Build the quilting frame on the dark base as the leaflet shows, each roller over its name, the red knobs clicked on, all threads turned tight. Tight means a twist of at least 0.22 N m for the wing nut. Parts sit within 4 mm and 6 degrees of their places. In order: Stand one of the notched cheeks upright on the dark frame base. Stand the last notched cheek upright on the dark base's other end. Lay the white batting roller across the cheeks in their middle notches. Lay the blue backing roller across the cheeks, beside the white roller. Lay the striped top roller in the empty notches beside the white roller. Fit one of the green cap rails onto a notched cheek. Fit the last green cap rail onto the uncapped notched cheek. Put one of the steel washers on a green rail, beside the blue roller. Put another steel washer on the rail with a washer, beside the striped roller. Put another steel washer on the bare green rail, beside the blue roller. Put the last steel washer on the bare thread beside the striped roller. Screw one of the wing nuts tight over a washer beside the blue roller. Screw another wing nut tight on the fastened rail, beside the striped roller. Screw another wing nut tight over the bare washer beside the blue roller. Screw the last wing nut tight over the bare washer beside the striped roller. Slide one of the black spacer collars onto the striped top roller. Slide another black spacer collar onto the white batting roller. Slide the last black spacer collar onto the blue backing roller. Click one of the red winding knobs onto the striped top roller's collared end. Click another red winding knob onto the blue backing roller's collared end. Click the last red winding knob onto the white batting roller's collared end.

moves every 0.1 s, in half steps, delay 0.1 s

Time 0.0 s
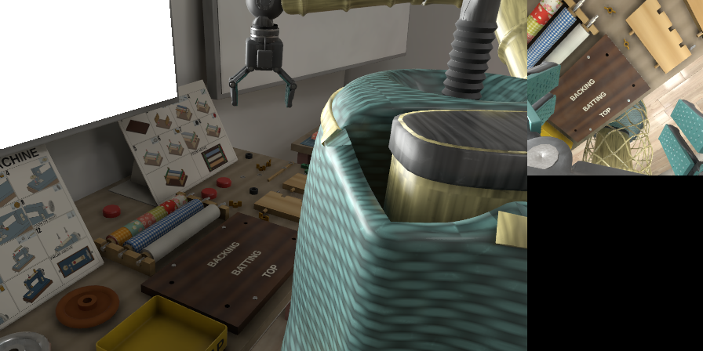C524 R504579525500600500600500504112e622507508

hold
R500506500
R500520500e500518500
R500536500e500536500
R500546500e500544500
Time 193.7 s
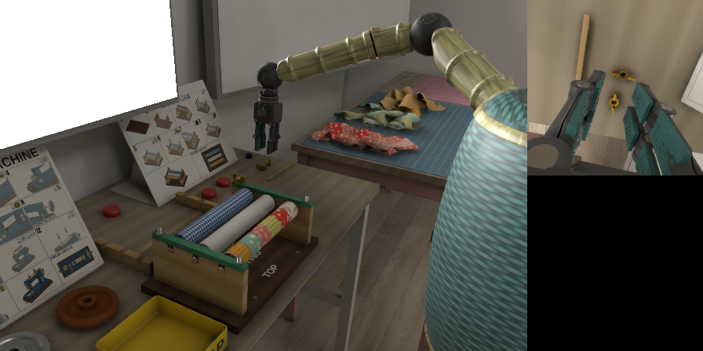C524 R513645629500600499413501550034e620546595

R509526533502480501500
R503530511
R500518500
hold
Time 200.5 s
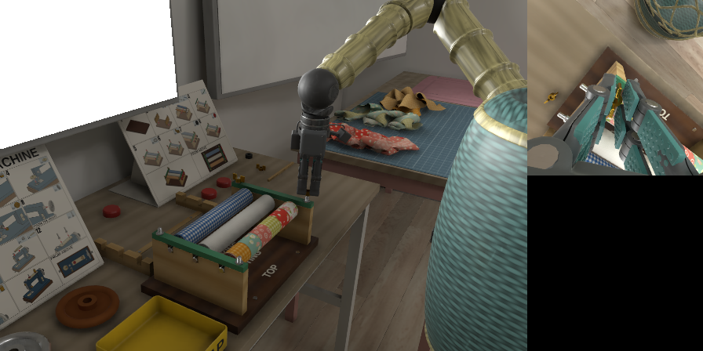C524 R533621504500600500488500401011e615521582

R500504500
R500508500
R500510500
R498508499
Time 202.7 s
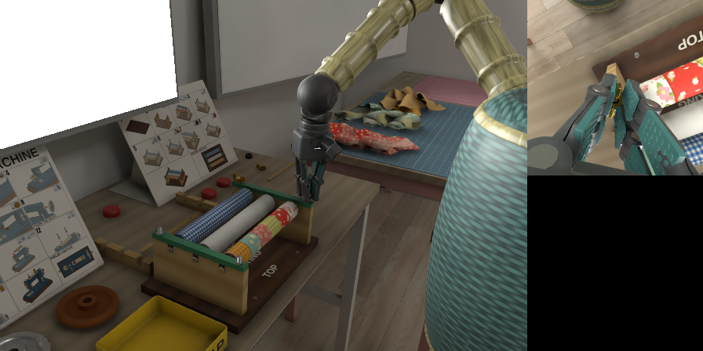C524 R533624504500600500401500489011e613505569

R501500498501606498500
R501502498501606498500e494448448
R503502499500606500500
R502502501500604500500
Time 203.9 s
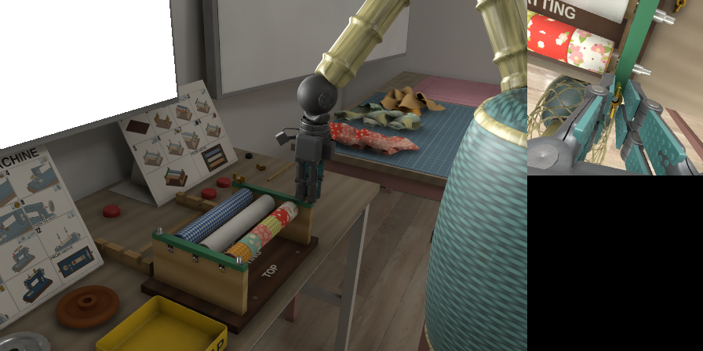C524 R533625504500600500541500591032e608476529

R499500502500390500500e515550597
R499500502500384500500
R501498498500382500500e514562596
R499498497500382500500
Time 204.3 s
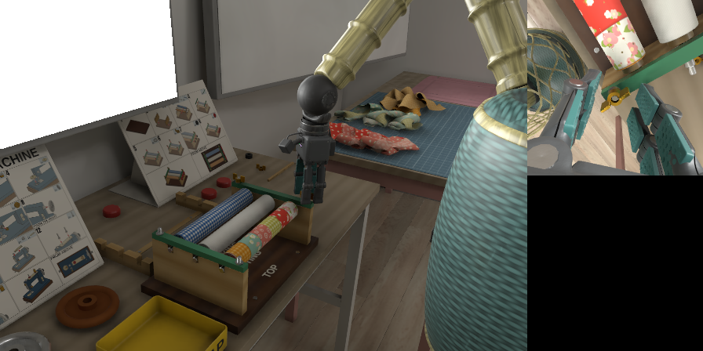C524 R533624504500600500456500590042e611487550

R499500502500386500500e510562578
R500502500500390500500
R499500497500390500500e506560561
R499500497500388500500
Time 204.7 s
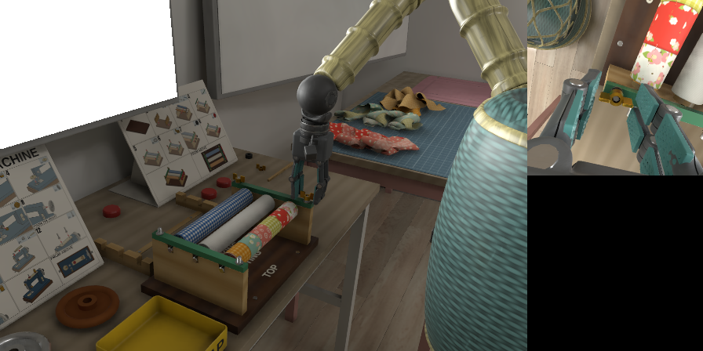C524 R533625504500600500403500525042e613501565

R500500500500390500500e503554550
R500500500500394500500
R500500500500394500500e502550540
R498500499500394500500
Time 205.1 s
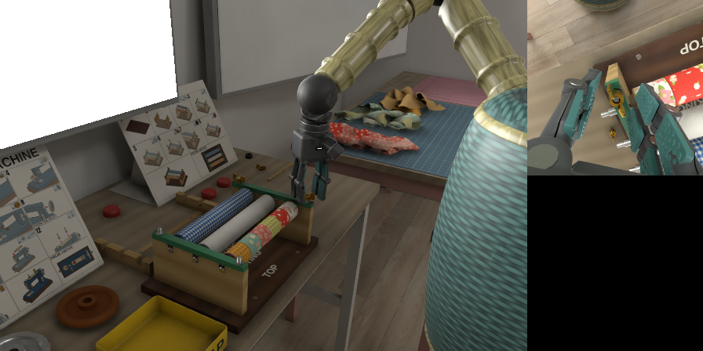C524 R533625504500600500416500446042e613512575

R500500500500434500466
R501500498500520500500e500494496
R499500497500584500500
R499500497500604500500e499456467
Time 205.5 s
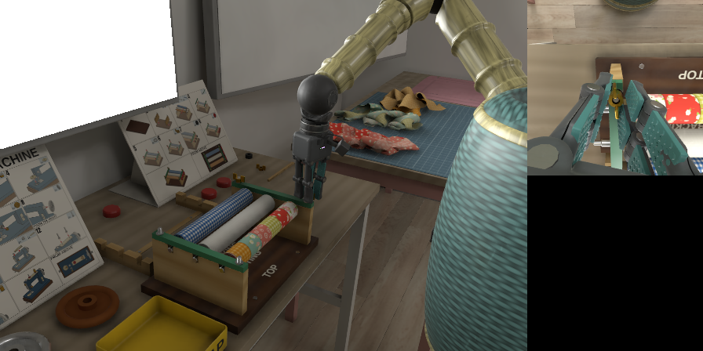C524 R533625504500600500415500447011e613512575

R501500498500608500500
R502500501500610500500
R501500498500610500496e498448452
R501500498500612500504
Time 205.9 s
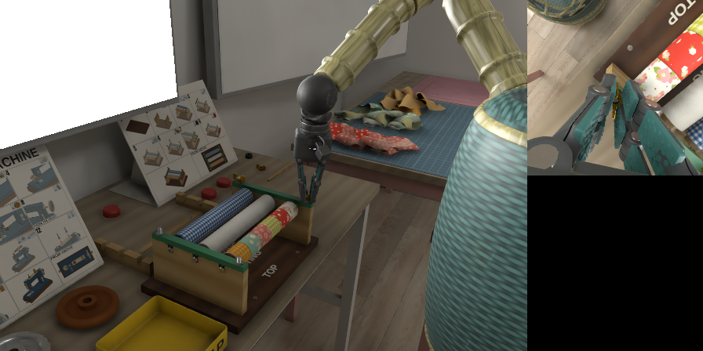C524 R533625504500600500404500528011e613501565

R502500501500612500500e494444439
R501500498500614500500
R501502498500614500500e488440421
R501502498500616500500
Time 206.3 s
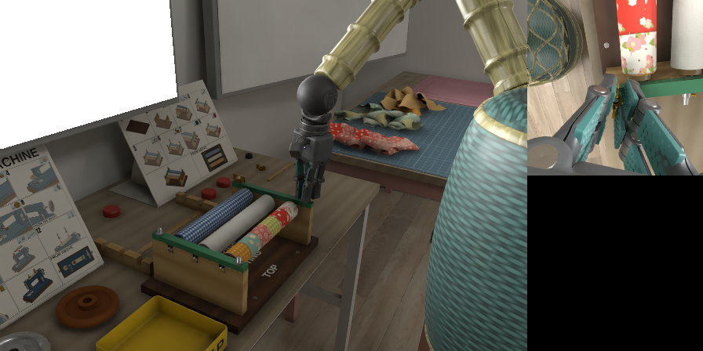C524 R533625504500600500449500586010e612491555

R503502499500618500500
R503502499501618498500e482448404
R503502499501612498532
R503502499501536498500
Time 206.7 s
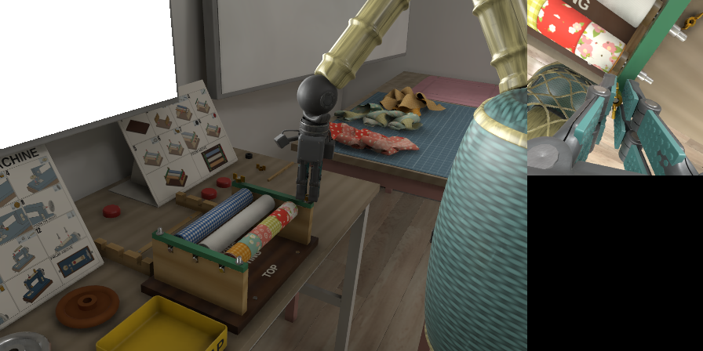C524 R533625504500600500545500590010e608476529

R503502499501442498500
R502502501498394499500e514548599
R503500499498382499500
R501500498500378500500e513564600
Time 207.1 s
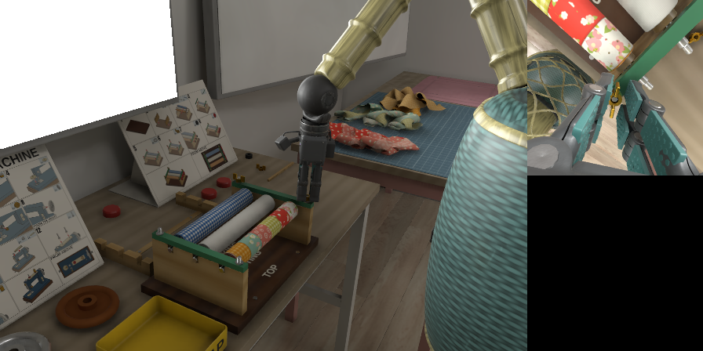C524 R534625504500600500483501599039e610484545

R498500499500380500500
R499500502500384500500e509566579
R500500500500388500500
R499500497500390500500e506560561
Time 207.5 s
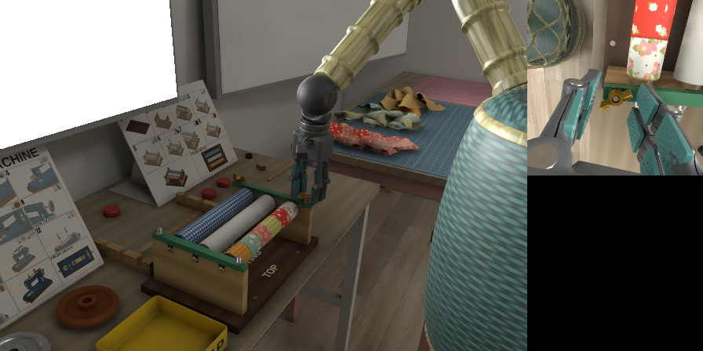C524 R533625505500600500413501549043e612498562

R499500497500390500500
R499500502500390500500e503556550
R500500500500392500500
R498500499500392500500e502550540
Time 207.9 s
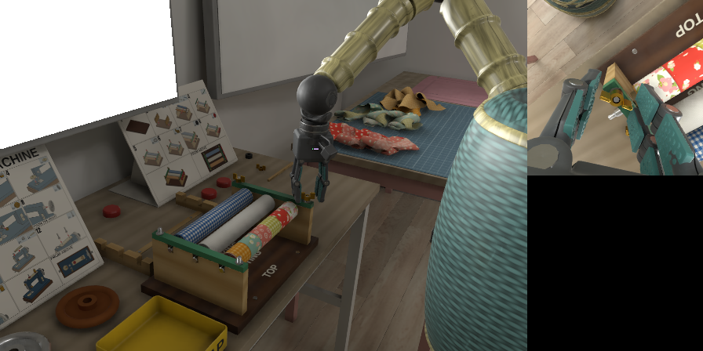C524 R533625505501600500405501468043e613509573

R499500497500394500500
R500500500500420500466
R500500500500502500500e501502503
R499500497500576500500e501474482
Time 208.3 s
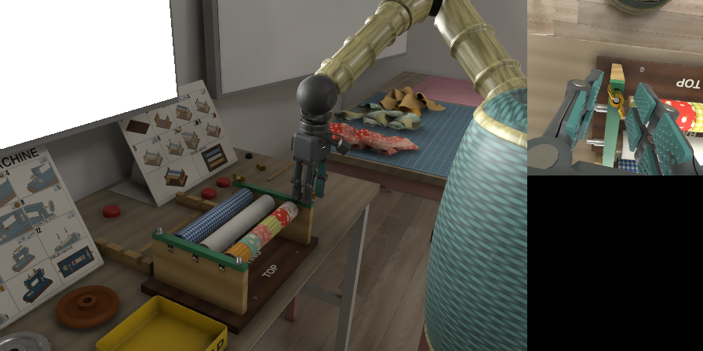C524 R533625505501600500429500429019e613515578

R499500497500604500500
R501500498500608500496e499450462
R503500499500606500500
R502500501500606500500e498450455
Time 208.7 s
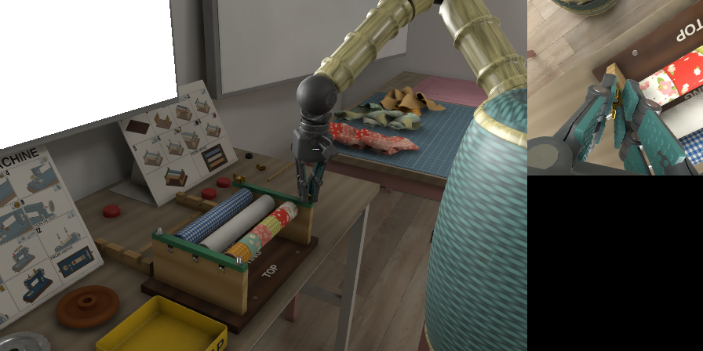C524 R533625504500600500400500502010e613505570

R501500498500608500504
R501500498500610500500e492444442
R501502498500614500500
R501502498500616500500e490440427
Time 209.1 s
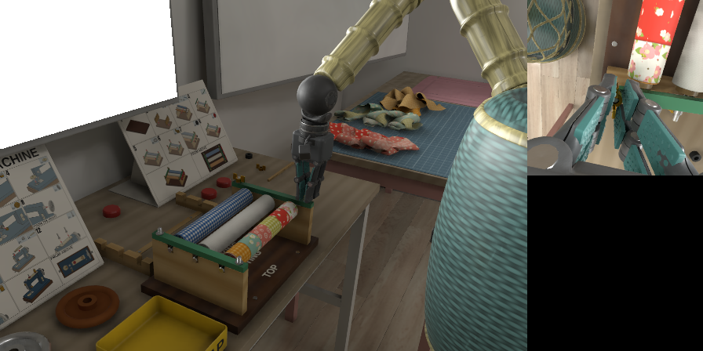C524 R533625504500600499435500576010e612493557

R503502499501616498500
R503502499501616498500
R503502499501618498500e484444405
R503502499501616498500
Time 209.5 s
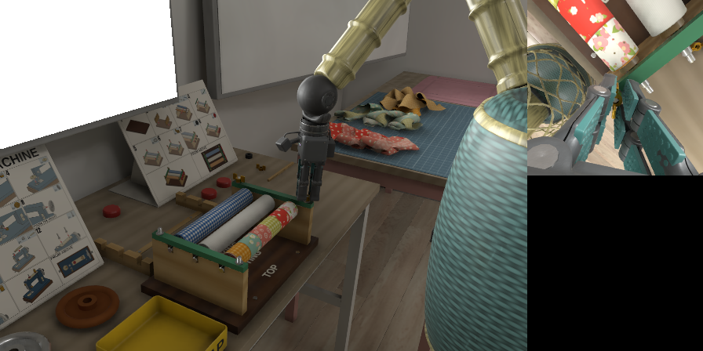C524 R533625504500600500519500598010e609480538

R503502499500590500500
R503502499500544500500
hold
hold
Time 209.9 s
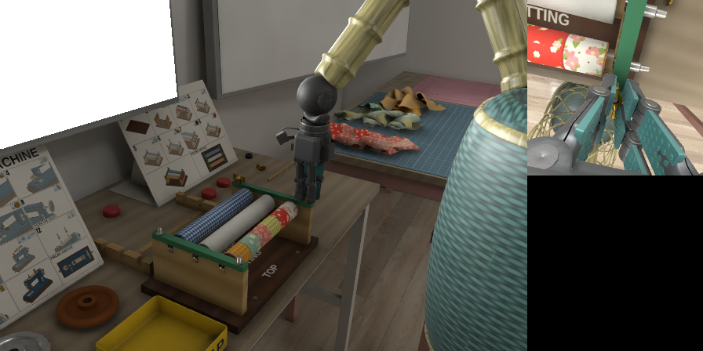C524 R533625504500600500557500582010e607475527

hold
R501502498
R500500500500500500500
hold
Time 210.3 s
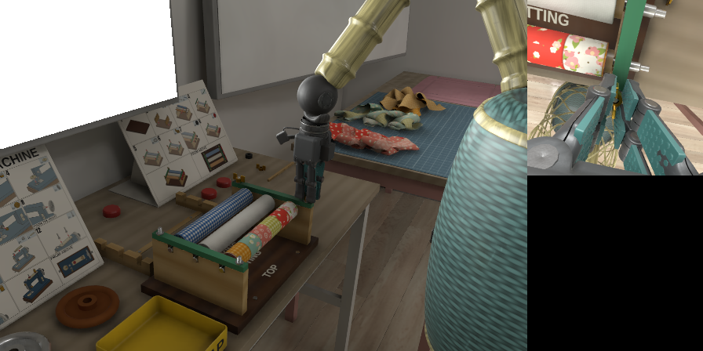C524 R533625504499600500557501582010e608475527

hold
hold
R501500498501448498532
R501502498501398498500e513544589
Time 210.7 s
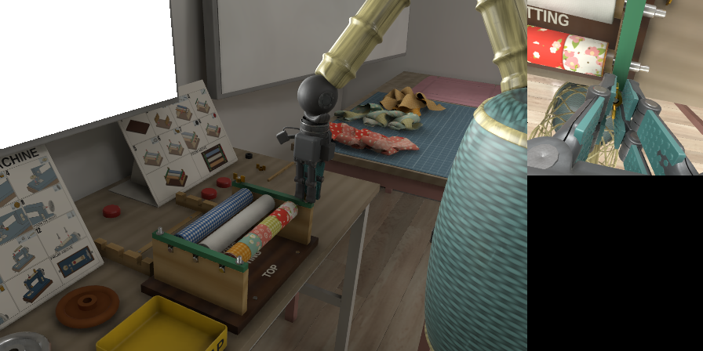C524 R533625504500600500544500590014e608476530

R502502501500382500500
R500500500500382500500e515560601
R499498497500382500500
R498500499500384500500
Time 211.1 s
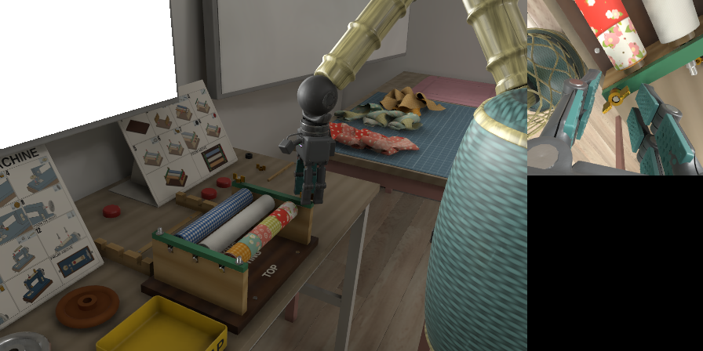C524 R533625504500600500456500590043e611489552

R499502502500386500500e508562574
R500500500500388500500
R500500500500392500500e507558560
R501500498500394500500
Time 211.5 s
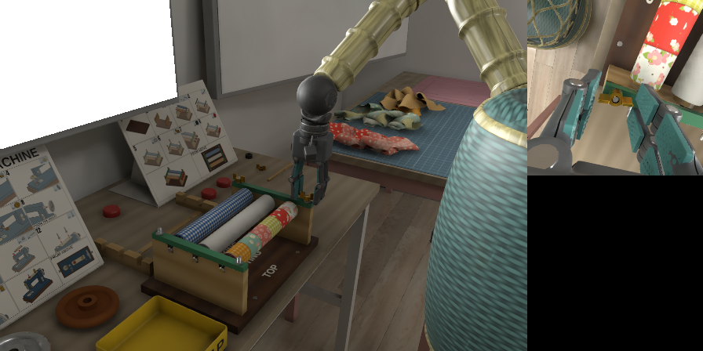C524 R533625504500600500403500526043e613502567

R500500500500394500500e503552546
R500500500500394500500
R500500500500394500500e501548538
R499500497500394500500
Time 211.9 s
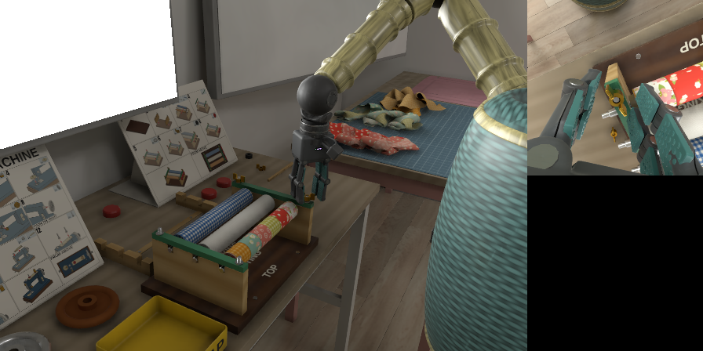C524 R533625504500600500415500447043e613513576

R498502499500428500466
R500502500500510500500e501500498
R501500498500578500500e502472480
R501498498500604500500
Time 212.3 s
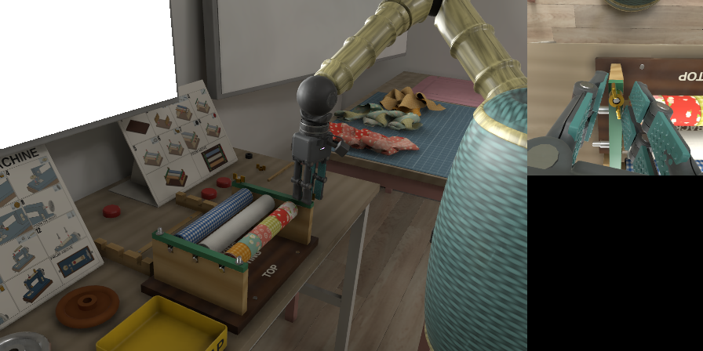C524 R533625504500600500416500445011e613514576

R501498498500608500496e498452464
R501498498500608500500
R501498498500606500500e498450455
R501498498500608500504
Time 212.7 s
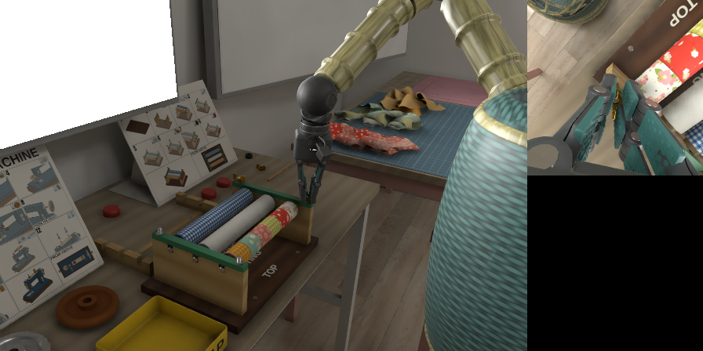C524 R533625504500600500403500524010e613503567

R501498498500610500500e494444443
R501500498500614500500
R501500498500616500500e491440428
R501500498500616500500
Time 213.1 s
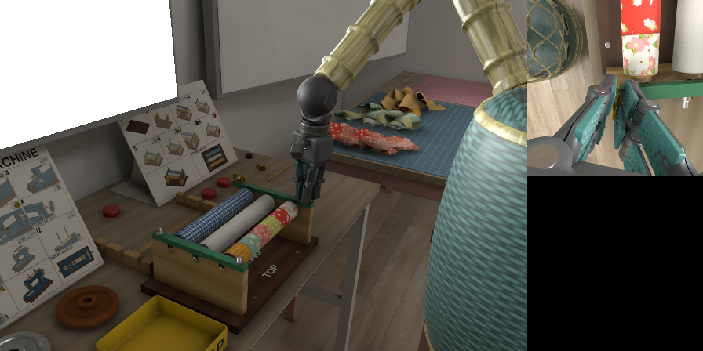C524 R533625504500600500455500589010e611490553

R503500499498618499500
R503500499501616498500e484444408
R503500499501616498532
R503500499501556498500
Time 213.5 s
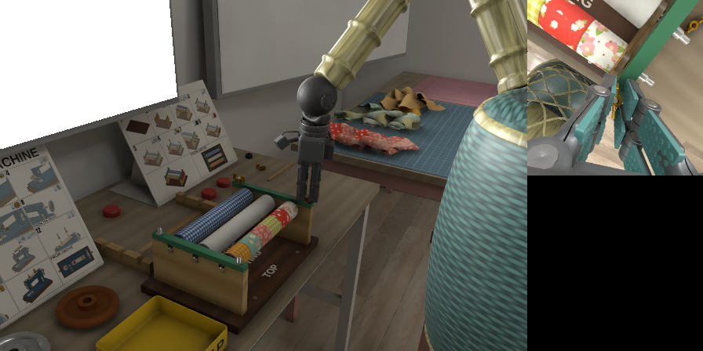C524 R533625504500600500541500591010e608478533

R503500499501460498500
R499500502500400500500e515548590
R500500504500384500500
R500500500500382500500
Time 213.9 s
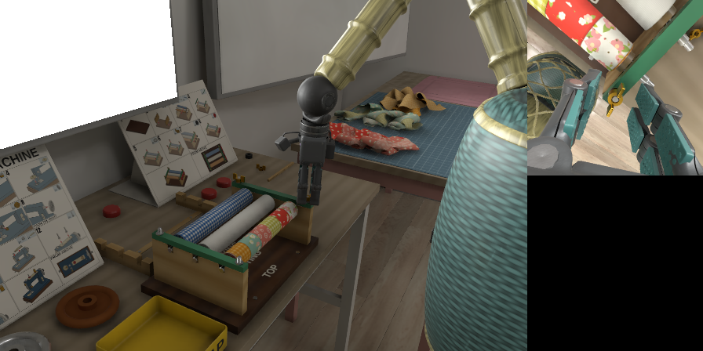C524 R533625505500600500487500599043e610485546

R498500496500382500500e511564588
R498500499500384500500
R499500502500388500500e508562570
R501500498500390500500
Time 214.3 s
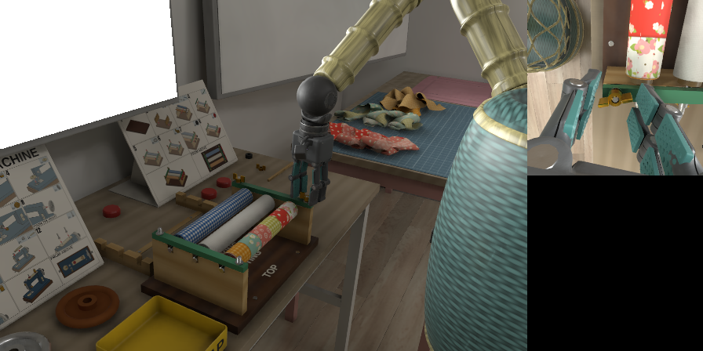C524 R533625504500600500415500553043e612499563

R501500498500392500500e504554553
R500500500500394500500
R500500500500394500500e502550540
R498500499500394500500
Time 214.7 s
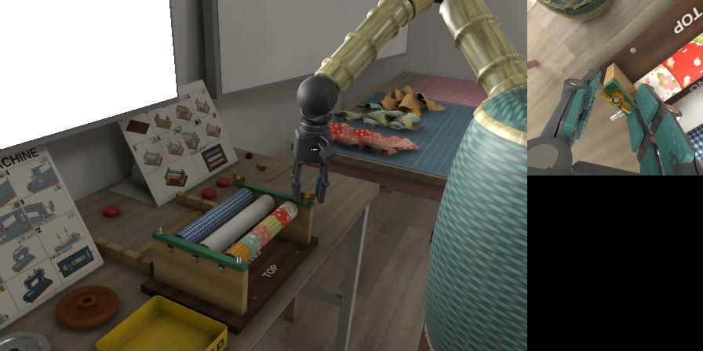C524 R533625504500600500404500474043e613510574

R498500499500394500500e500548535
R501500498500404500466
R500500500500474500500
R498500499500558500500e500478484
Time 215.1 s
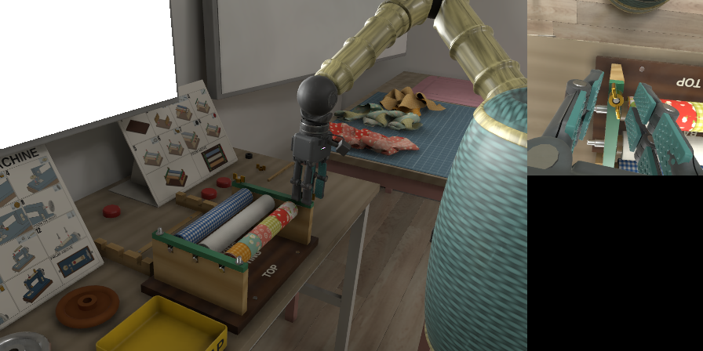C524 R533625505500600500435500424029e613517579

R499500497500600500500
R501500498500608500496e499454467
R503500499500606500500
R501500498500606500500e498452460
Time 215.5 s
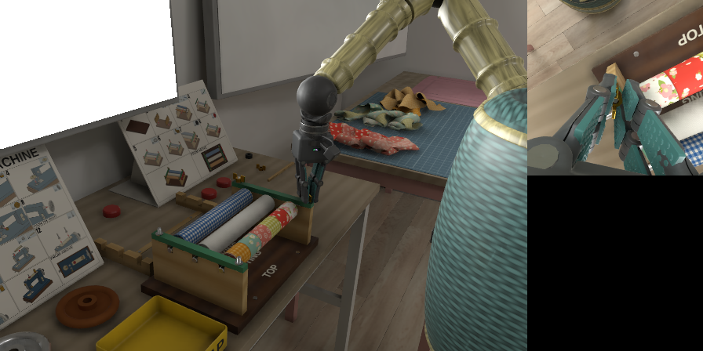C524 R533625504500600500400500495011e613507571

R501500498500608500500
R501500498500610500500e495446449
R503500499500612500500
R503500499501614498500e491440432
